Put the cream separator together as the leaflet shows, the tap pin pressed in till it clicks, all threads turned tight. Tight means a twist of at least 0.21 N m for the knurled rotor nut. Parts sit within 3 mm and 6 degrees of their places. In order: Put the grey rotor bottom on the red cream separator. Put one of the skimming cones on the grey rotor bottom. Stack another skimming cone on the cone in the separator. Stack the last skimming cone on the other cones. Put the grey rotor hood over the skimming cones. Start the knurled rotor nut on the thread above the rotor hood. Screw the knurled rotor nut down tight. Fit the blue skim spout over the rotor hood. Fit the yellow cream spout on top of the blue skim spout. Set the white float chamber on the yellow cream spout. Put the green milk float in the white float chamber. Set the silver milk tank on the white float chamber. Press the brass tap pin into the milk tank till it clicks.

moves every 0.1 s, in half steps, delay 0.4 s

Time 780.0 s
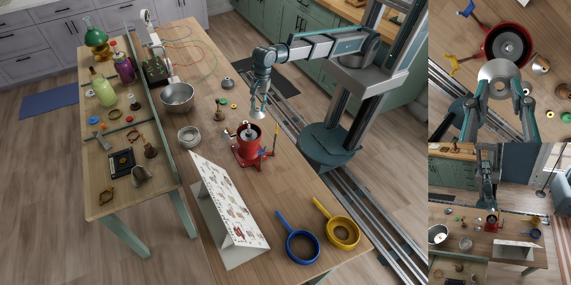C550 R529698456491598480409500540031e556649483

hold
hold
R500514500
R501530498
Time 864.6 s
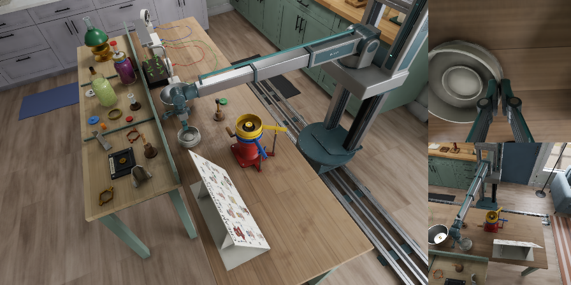C550 R435759492499600500464500593004e459701499

R503450499
R505416497
R512394496
R521380492
R532376487
R546380481
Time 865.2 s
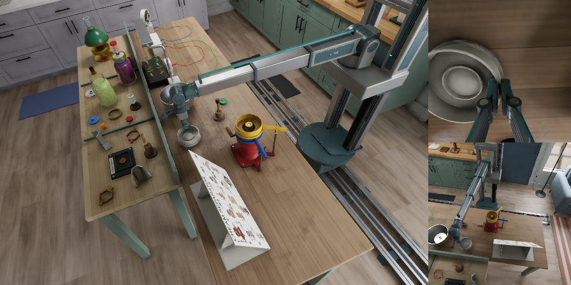C550 R435756492499600500464499593004e459698499

R558386477
R570394473
R580402469
R589414466
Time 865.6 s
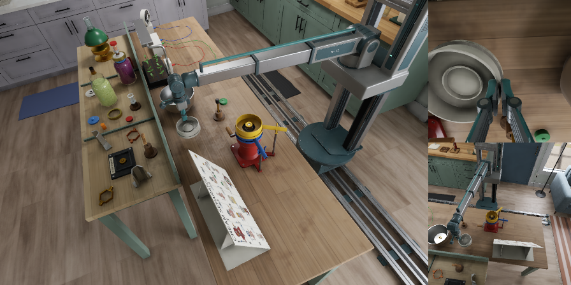C550 R438736491499600500464499593004e463680498

R597422462
R604432460
R608442460
R613450457
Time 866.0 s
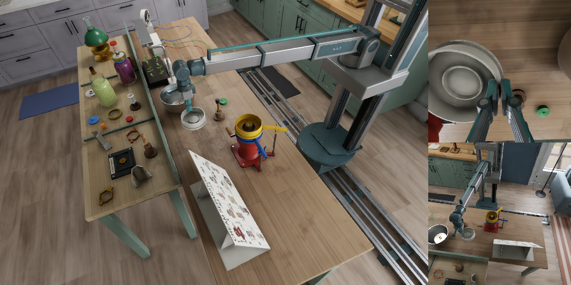C550 R450717486499600500464499593004e474663494

R614454455
R616458454
R616460456
R618466455
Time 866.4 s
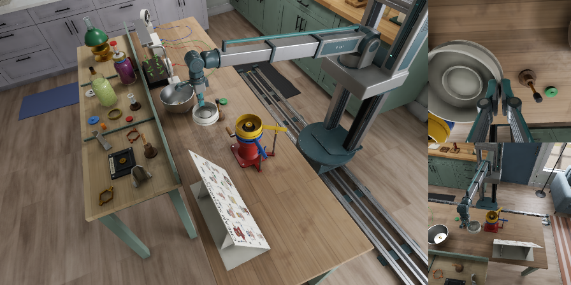C550 R467704479499600500464499593004e491652488

R618472455
R616486454
R609502458
R581522470
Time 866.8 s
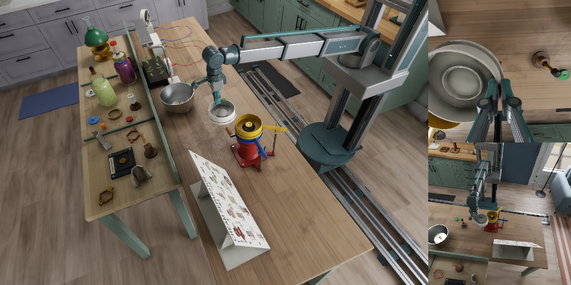C550 R488697471499600500464499593004e510645482

R552534481
R524530491
hold
hold
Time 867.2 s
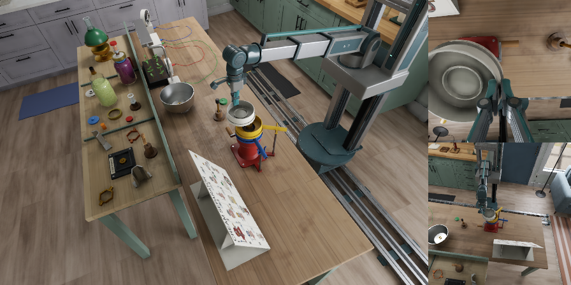C550 R508693463499600501464499593004e530643476

R500500500
hold
R500502500
R500512500
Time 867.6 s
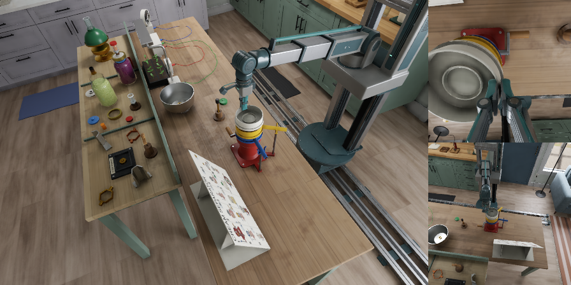C550 R515698461499600500464499593004e536648474

R500524500498500499500
R500530500
R500526500498500499510
R500516500500500500509
R500508500
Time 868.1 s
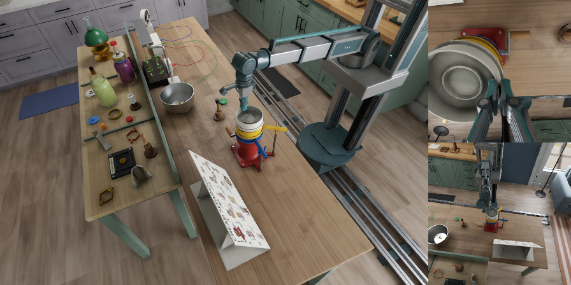C550 R515700461499600500464499593004e536648474

hold
hold
hold
hold
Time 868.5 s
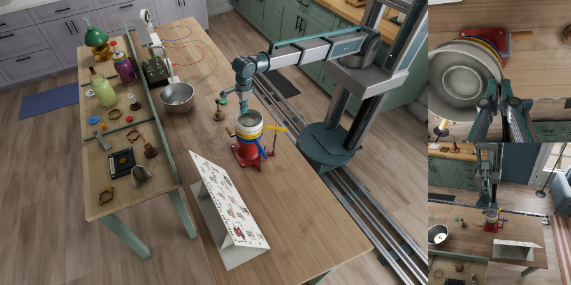C550 R515704461499600500464500593008e536652474

hold
R500478500500500500540
R499458502500500500540
R495446515500500500540
R491454535500500500540
R481482563500500500540
R476512587500500500536
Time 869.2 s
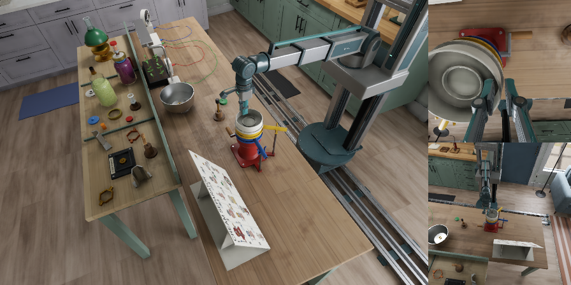C550 R515704461499600500464500593015e536652474

R470540604
R469554608
R469564606
R470568604
